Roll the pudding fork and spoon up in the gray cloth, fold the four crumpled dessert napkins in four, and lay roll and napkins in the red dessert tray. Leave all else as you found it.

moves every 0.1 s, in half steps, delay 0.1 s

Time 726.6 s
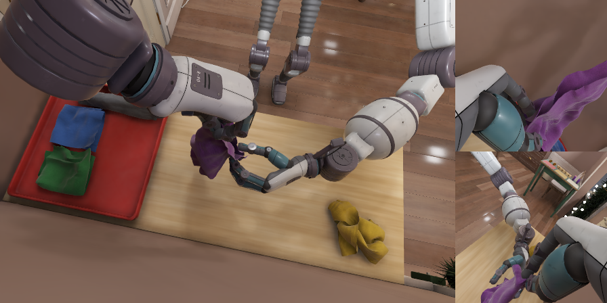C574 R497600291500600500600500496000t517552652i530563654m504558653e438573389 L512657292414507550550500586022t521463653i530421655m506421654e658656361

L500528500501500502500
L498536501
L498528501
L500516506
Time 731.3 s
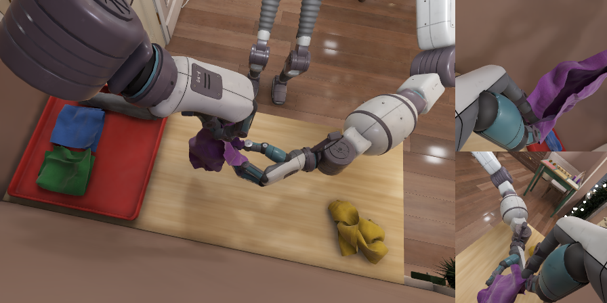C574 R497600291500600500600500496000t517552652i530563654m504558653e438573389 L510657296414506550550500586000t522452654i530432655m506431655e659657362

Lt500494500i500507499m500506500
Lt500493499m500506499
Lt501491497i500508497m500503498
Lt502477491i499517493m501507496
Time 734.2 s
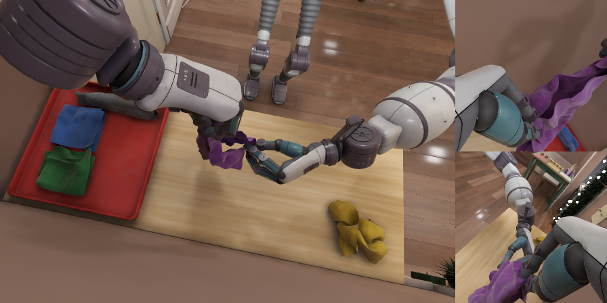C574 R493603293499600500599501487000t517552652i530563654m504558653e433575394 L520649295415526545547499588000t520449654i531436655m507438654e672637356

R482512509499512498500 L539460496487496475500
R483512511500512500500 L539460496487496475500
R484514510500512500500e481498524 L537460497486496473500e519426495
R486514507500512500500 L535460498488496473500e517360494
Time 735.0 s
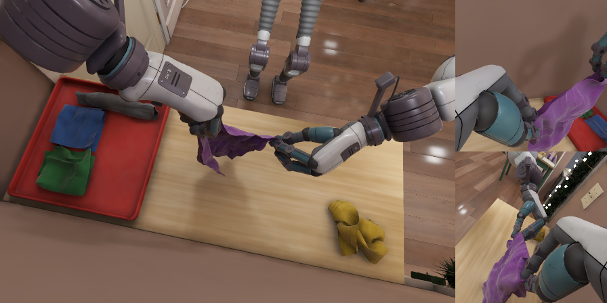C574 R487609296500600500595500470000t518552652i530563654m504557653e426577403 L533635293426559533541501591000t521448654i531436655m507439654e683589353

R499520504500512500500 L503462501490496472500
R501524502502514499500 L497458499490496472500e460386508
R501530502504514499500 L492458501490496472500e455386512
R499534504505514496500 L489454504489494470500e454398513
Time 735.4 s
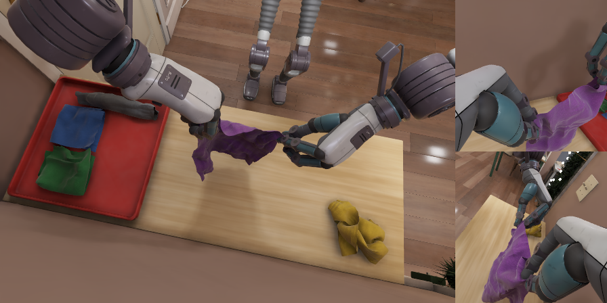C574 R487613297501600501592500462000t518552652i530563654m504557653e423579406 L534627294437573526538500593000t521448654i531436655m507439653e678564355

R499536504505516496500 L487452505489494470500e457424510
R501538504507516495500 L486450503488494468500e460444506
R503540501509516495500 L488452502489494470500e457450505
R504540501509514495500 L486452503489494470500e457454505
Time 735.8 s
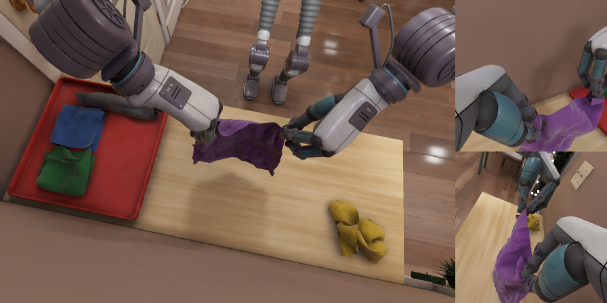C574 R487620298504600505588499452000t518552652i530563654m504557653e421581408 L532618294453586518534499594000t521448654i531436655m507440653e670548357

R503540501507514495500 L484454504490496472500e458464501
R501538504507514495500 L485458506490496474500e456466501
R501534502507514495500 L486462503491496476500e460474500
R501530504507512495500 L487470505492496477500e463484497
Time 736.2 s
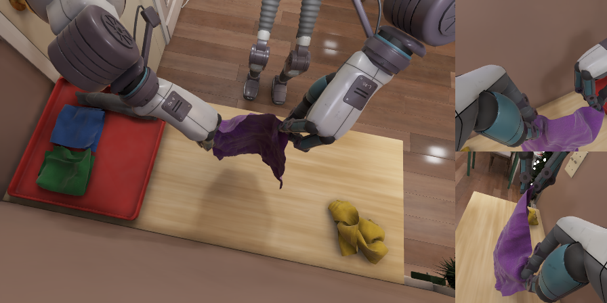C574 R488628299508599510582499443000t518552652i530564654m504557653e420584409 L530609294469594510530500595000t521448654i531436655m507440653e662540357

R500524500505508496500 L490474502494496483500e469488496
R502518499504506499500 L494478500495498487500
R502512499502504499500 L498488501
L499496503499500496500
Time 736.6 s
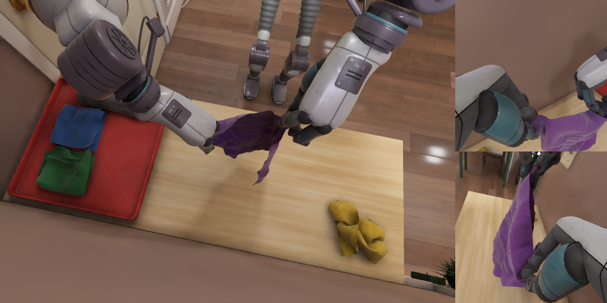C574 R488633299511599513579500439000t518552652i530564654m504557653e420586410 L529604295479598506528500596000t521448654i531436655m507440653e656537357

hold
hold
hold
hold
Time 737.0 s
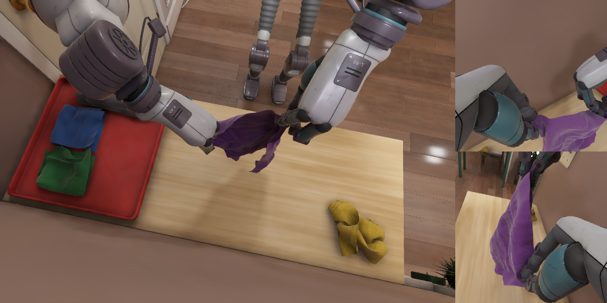C574 R488633299511599513579500438000t518552652i530564654m504557653e420586410 L529604295480598505528500596000t521448654i531436655m507440653e655536357

hold
hold
hold
hold
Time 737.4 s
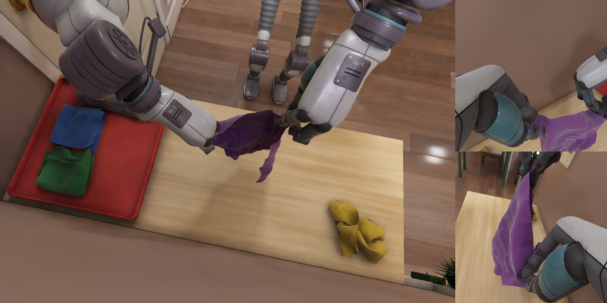C574 R488633299511599513579500438000t518552652i530564654m504557653e420586410 L529604295480598505528500596000t521448654i531436655m507440653e655536357

hold
R500500500502500499500
hold
hold
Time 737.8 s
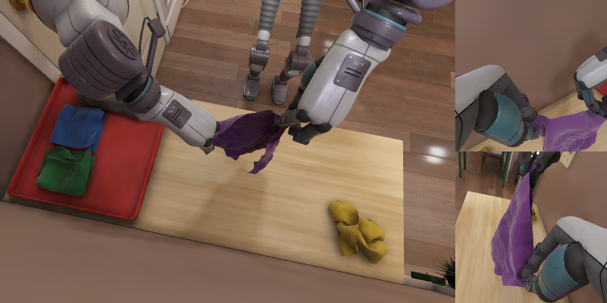C574 R488633299511598514579500438000t518552652i530564654m504557653e420586410 L529604295480598505528500596000t521448654i531436655m507440653e655536357

hold
hold
hold
hold
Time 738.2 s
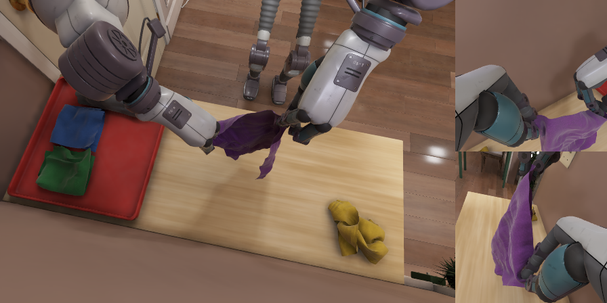C574 R488633299511598514579500438000t518552652i530564654m504557653e420586409 L529604295480598505528500596000t521448654i531436655m507440653e655536357

hold
hold
hold
hold
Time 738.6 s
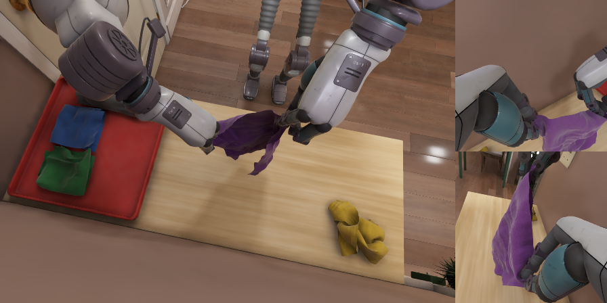C574 R488633299511598514579500438000t518552652i530564654m504557653e420586409 L529604295480598505528500596000t521448654i531436655m507440653e655536357

hold
hold
hold
hold
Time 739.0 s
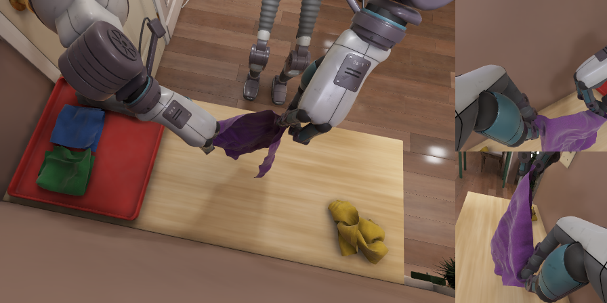C574 R488633299511598514579500438000t518552652i530564654m504557653e420586409 L529604295480598505528500596000t521448654i531436655m507440653e655536357

hold
hold
hold
hold
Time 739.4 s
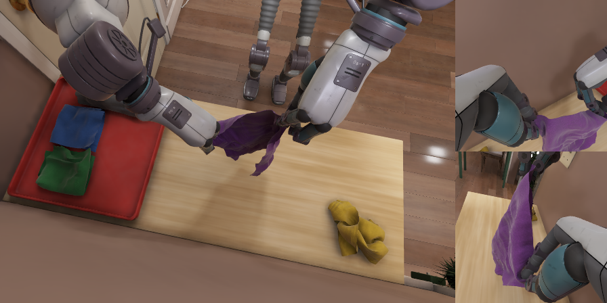C574 R488633299511598514579500438000t518552652i530564654m504557653e420586409 L529604295480598505528500596000t521448654i531436655m507440653e655536357

hold
hold
hold
hold
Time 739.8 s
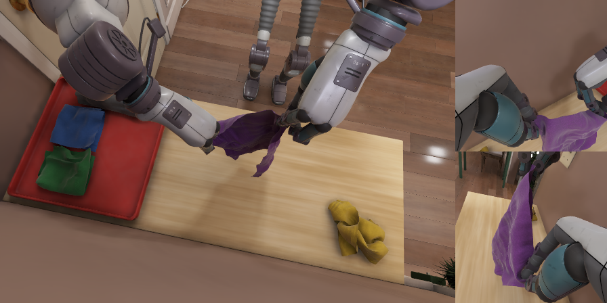C574 R488633299511598514579500438000t518552652i530564654m504557653e420586409 L529604295480598505528500596000t521448654i531436655m507440653e655536357

hold
hold
hold
hold
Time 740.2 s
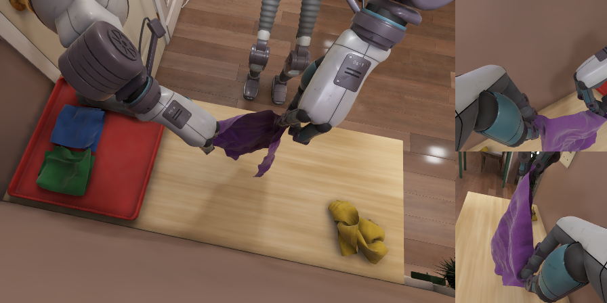C574 R488633299511598514579500438000t518552652i530564654m504557653e420586409 L529604295480598505528500596000t521448654i531436655m507440653e655536357

Rt507526488i499483492m502495496
Rt505507497i499499498m501507500
Rt503486501i499515500m501520501
Rt502479502i499518501m500522502
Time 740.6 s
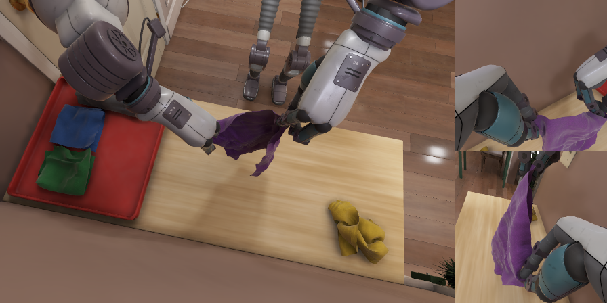C574 R488633299511598514579500438000t519553651i532565654m505561653e420586409 L529604295480598505528500596000t521448654i531436655m507440653e655536357

Rt503476502i498519500m500516500
Rt501488501i499510501m501511501
Rt500497500i499503500m501505500
Rt500502500
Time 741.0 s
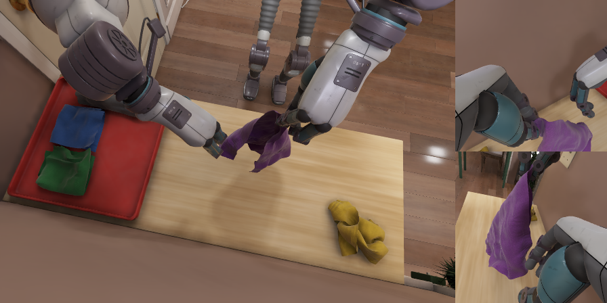C574 R488633299511598514579500438032t522531653i529585655m505582654e420586410 L529604295480598505528500596000t521448654i531436655m507440653e655536357

hold
hold
R498500501502502499500t500498500i500502500m500502500
R492502501505504496500t500498500
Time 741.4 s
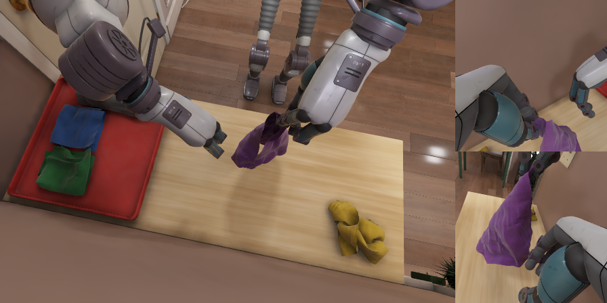C574 R488633299511598514579500438030t522533653i530583654m506583654e420586410 L529604295480598505528500596000t521448654i531436655m507440653e655536357

R483502500510508492500
R477502500515512488500
R473500501518516485500
R470502500519518482500
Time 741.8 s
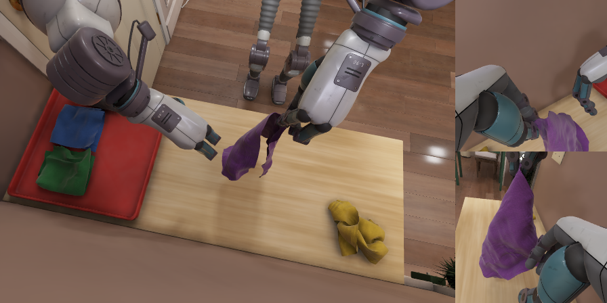C574 R485633299518596521575500433034t521531653i530585655m506585654e420587410 L529604295480598505528500596000t521448654i531436655m507440653e655536357

R473502501520520480500e495508508
R477502502520518480500
R485502499517518481500
R491506499515516482500
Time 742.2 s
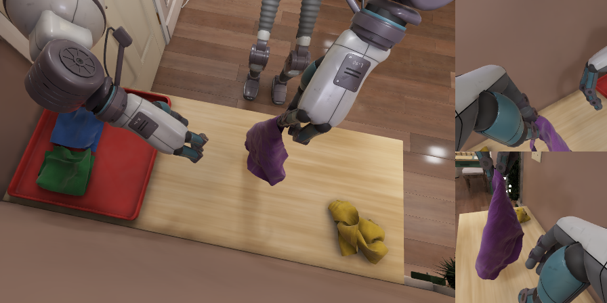C574 R480633300534589530565500424034t521531653i530585655m506585654e419589411 L529604295480598505528500596000t521448654i531436655m507440653e655536357

R495508498512516481500
R496510499513516478500
R496512499513518476500
R496516499513518476500
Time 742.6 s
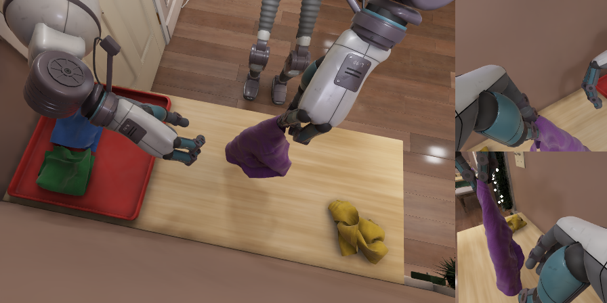C574 R480634300550580533556499417034t521531653i530585655m506585654e418593413 L529604295480598505528500596000t521448654i531436655m507440653e655536357

R496520499510518475500
R494522500510518475500
R494522500511518472500
R496522499511518472500
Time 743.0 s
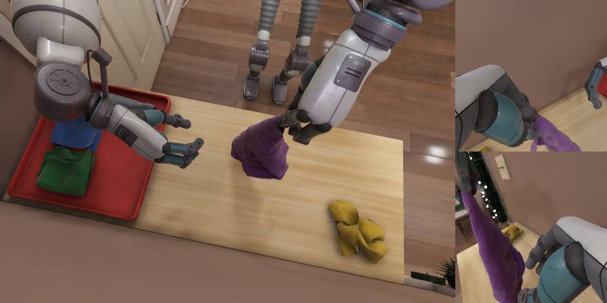C574 R480637300567568531545497411034t521531653i530585655m506585654e416599416 L529604295480598505528500596000t521448654i531436655m507440653e655536357

R496526499509518473500e493550522
R496526501510518475500e493558528
R496528501510518475500e495560527
R498524501509518473500e496556529
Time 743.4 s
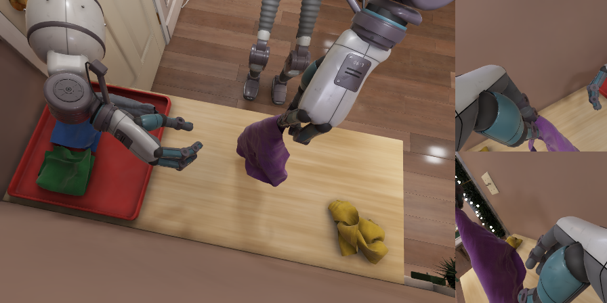C574 R479642299581552527533496406034t521531653i530585655m506585654e414608420 L529604295480598505528500596000t521448654i531436655m507440653e655536357

R498524501508516476500e498556530
R498524501508516476500e500554528
R498522501507514478500e501550527
R498522501508514480500e503550525
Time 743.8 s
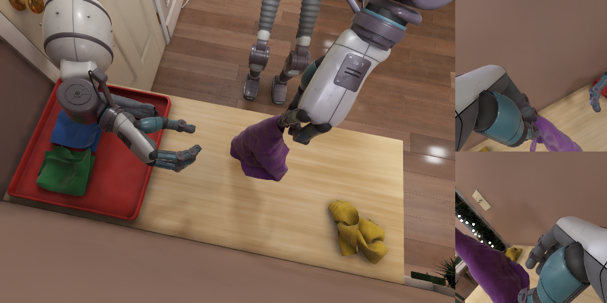C574 R479646299591536519522497402034t521531653i530585655m506585654e414619426 L529604295480598505528500596000t521448654i531436655m507440653e655536357

R498518501506512481500e504546522
R499520503505512483500e503538520
R501516502505510485500e504532516
R500512500504508488500e503526514
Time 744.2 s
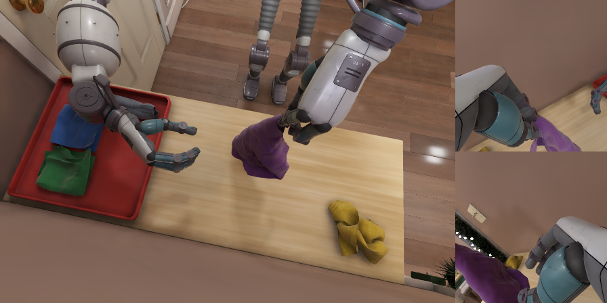C574 R479649299597523512512500401034t521531653i530585655m506585654e415629431 L529604295480598505528500596000t521448654i531436655m507440653e655536357

R500508500504504492500e505522507
R500502500e502510506
Re501502502
L500500500
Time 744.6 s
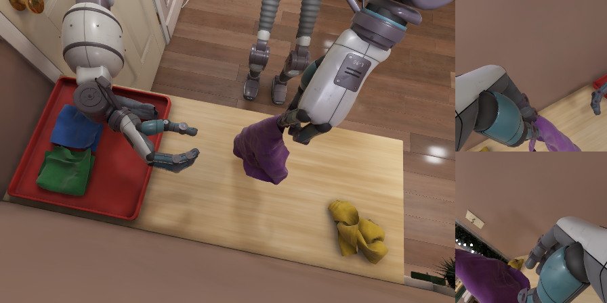C574 R479650299598519510510501401034t521531653i530585655m506585654e415632432 L529604295480598505528500596000t521448654i531436655m507440653e655536357

hold
hold
hold
hold
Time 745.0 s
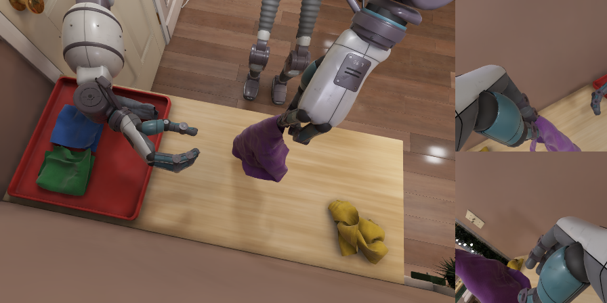C574 R479650299598519510510501401034t521531653i530585655m506585654e415632432 L529604295480598505528500596000t521448654i531436655m507440653e655536357

hold
hold
hold
hold
hold
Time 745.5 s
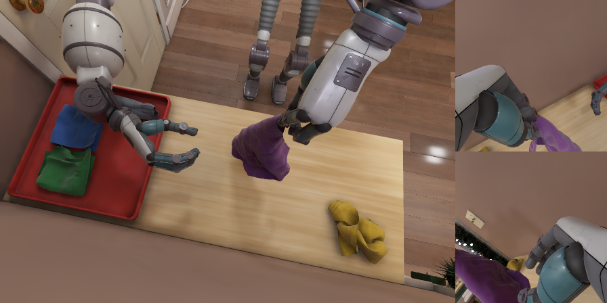C574 R479650299598519510510501401034t521531653i530585655m506585654e415632432 L529604295480598505528500596000t521448654i531436655m507440653e655536357

hold
hold
hold
hold
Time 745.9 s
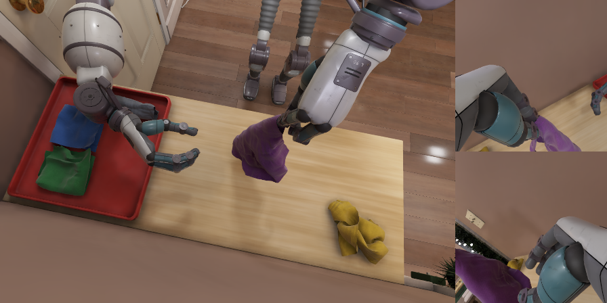C574 R479650299598519510510501401034t521531653i530585655m506585654e415632432 L529604295480598505528500596000t521448654i531436655m507440653e655536357

hold
hold
hold
hold
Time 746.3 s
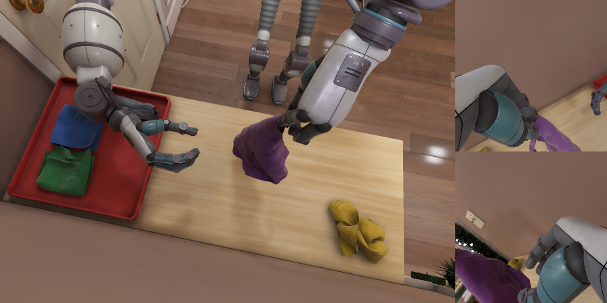C574 R479650299598519510510501401034t521531653i530585655m506585654e415632432 L529604295480598505528500596000t521448654i531436655m507440653e655536357

hold
hold
hold
hold
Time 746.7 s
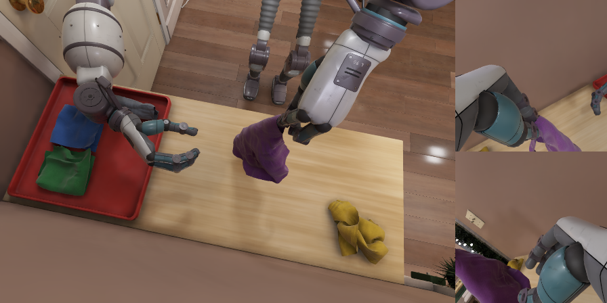C574 R479650299598519510510501401034t521531653i530585655m506585654e415632432 L529604295480598505528500596000t521448654i531436655m507440653e655536357

hold
hold
hold
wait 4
L500500500499506498500
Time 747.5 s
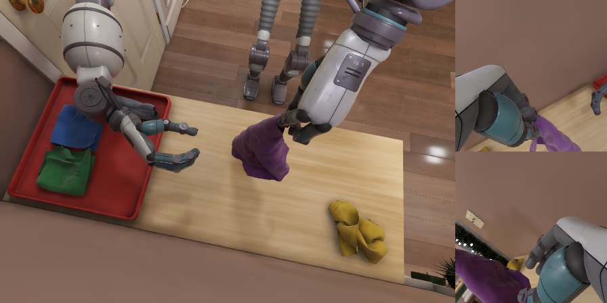C574 R479650299598519510510501401034t521531653i530585655m506585654e415632432 L529604295480598505528500596000t521448654i531436655m507440653e655536357

L500500500496514495500
L500500500493518494500
L498498501493520494500
L498498501495524493500
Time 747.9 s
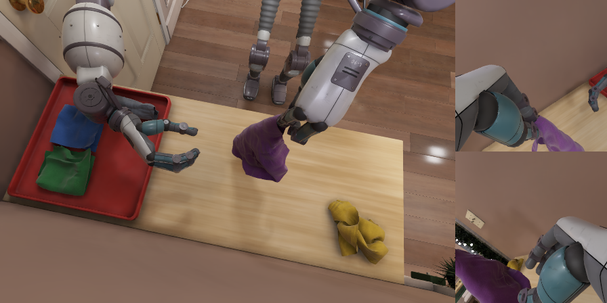C574 R479650299598519510510501401034t521531653i530585655m506585654e415632432 L529604295484599504537502593000t521448654i531436655m507440653e655537357

L498498501495526491500e503506497
L498500501493528492500
L497498503493528492500
L499500503492530490500
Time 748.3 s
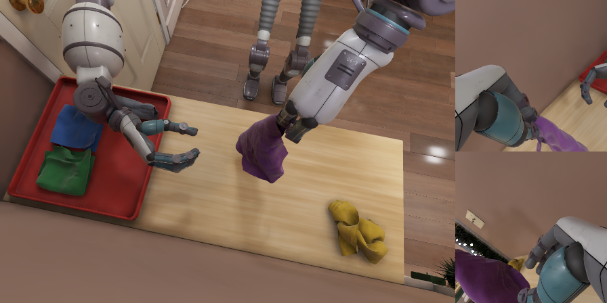C574 R479650299598519510510501401034t521531653i530585655m506585654e415632432 L529604295490599502553504585000t521448654i531436655m507440653e656538356

L499498503492530490500e501508497
L499498503492532490500
L499498503492534490500
L499496503490534491500
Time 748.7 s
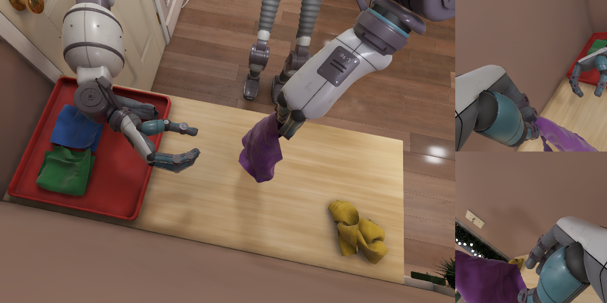C574 R479650299598519510510501401034t521531653i530585655m506585654e415632432 L529604295497600497570504571000t521448654i531436655m507440653e656541355

L499500503490534491500e502514493
L499498503491534493500
L499498503493534492500
L501500502493534492500
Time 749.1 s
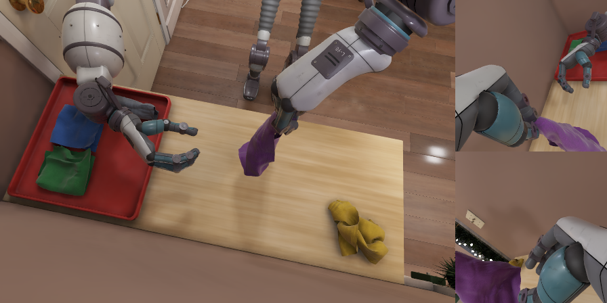C574 R479650299598519510510501401034t521531653i530585655m506585654e415632432 L529603295502600490585503552000t521448654i531436655m507439653e657544354

L499498503491534493500e501520491
L499500503491534493500
L499500504492534495500
L501500504492534496500e504522492
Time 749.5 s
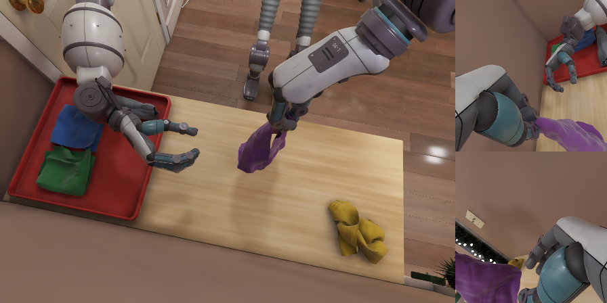C574 R479650299598519510510501401034t521531653i530585655m506585654e415632432 L529603296505598483595501531000t521448654i531436655m507439653e657548352

L501500502492532496500
L501498502493530498500
R500500500 L499500504494530500500
L501502504494530500500
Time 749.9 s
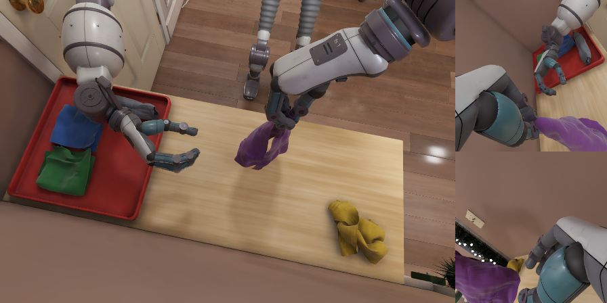C574 R479650299598519510510501401034t521531653i530585655m506585654e415632432 L529603296502597477600500509000t521448654i531436655m507439653e658553350

L503500501494530502500
L503500501495530504500e508530493
L504500501493532505500
L503500503491534505500
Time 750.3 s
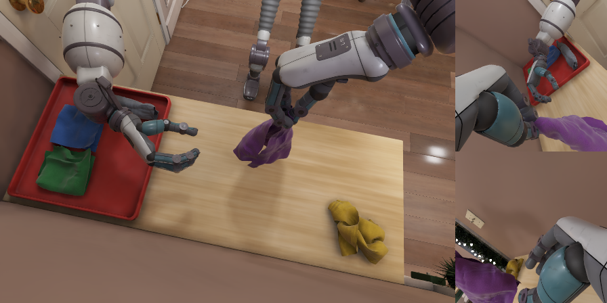C574 R479650299598519510510501401034t521531653i530585655m506585654e415632432 L529603296495596473599502488000t520448654i531436655m507439653e660560348

L503502503489534506500
L503502501490534508500
L503502501490534508500e506536493
L503502501491534510500
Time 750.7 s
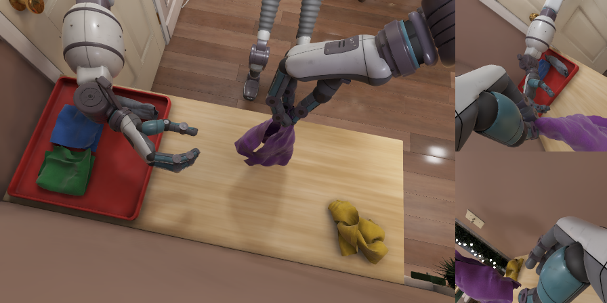C574 R479650299598519510510501401034t521531653i530585655m506585654e415632432 L529603296483593468593504464000t520448654i531436655m507439653e661568347

L503500503489534510500
L504500501489536510500
L504500501488536509500e498532494
L503502501490534508500
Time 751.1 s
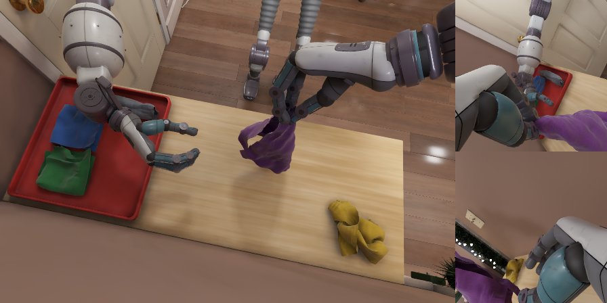C574 R479650299598519510510501401034t521531653i530585655m506585654e415632432 L529603297469589466582507442000t520448654i531437655m507439653e663576345

L503502501490532508500
L504504501490532508500
L504502499490532508500
L502500499490530508500
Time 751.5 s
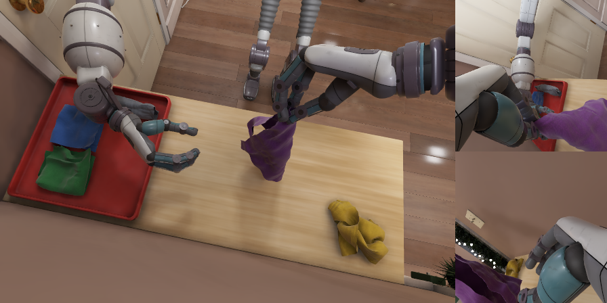C574 R479650299598519510510501401034t521531653i530585655m506585654e415632432 L530603297457584468566506425000t520448654i531437655m507439653e662582344

L501502502492528507500e487518494
L502500499492524507500
L502502499491524505500
L502498499491522505500
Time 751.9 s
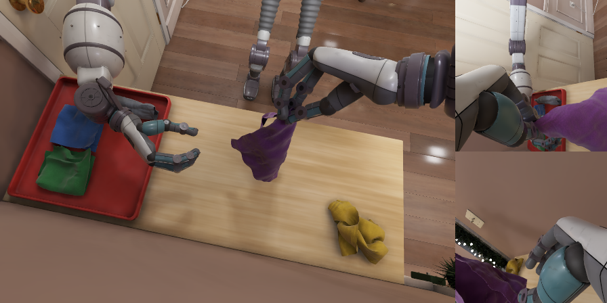C574 R479650299598519510510501401034t521531653i530585655m506585654e415632432 L530603297447580472551504414000t520449654i531437655m507439653e659587343

L502502499493518505500
L502500499495514504500
L500502500496512501500
L500500500498508501500
